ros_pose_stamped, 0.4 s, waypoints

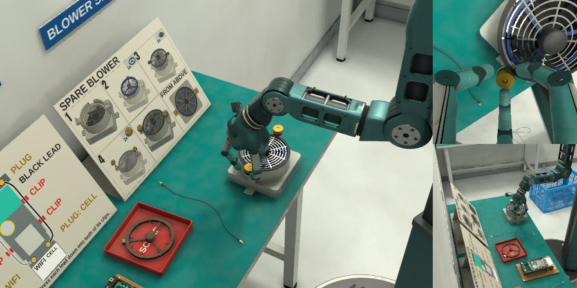R 344 181 89, 0 0 -100, -75 -67 0, 36, tips 0 -26 152, 23 13 153, -23 13 152. Camera -400 712 1076, 61 -36 -70, -57 -82 -7
pose: {position: {x: 0.3437, y: 0.1812, z: 0.0891}, orientation: {x: 0.913, y: -0.408, z: 0.001, w: 0.000}}
gripper: {position: 0.0364}
thumb: {thumb_x: 0.0000, thumb_y: -0.0263, thumb_z: 0.1522}
index: {index_x: 0.0231, index_y: 0.0133, index_z: 0.1526}
middle: {middle_x: -0.0231, middle_y: 0.0133, middle_z: 0.1520}

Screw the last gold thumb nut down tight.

pose: {position: {x: 0.3430, y: 0.1808, z: 0.1249}, orientation: {x: 0.925, y: -0.381, z: -0.002, w: -0.002}}
thumb: {thumb_x: 0.0000, thumb_y: -0.0257, thumb_z: 0.1522}
index: {index_x: 0.0229, index_y: 0.0133, index_z: 0.1526}
middle: {middle_x: -0.0234, middle_y: 0.0136, middle_z: 0.1520}
